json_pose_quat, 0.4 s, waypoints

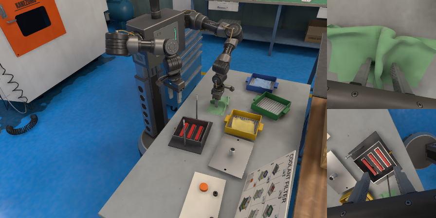R 481 -300 292, 0 0 -100, -100 2 0, 50. L 488 93 14, 0 0 -100, 28 -96 0, 40. Base. Camera 1186 -976 1041, -59 49 -64, 69 71 -9
{"right": {"position": [0.481, -0.300, 0.292], "rotation": [0.002, -0.699, 0.715, -0.002], "gripper": 0.050}, "left": {"position": [0.488, 0.093, 0.014], "rotation": [0.000, 0.990, 0.142, 0.000], "gripper": 0.040}, "base": [0.000, 0.000, 0.000]}

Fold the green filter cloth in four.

{"left": {"position": [0.486, 0.092, 0.012], "rotation": [0.001, 0.990, 0.143, 0.000], "gripper": 0.022}}
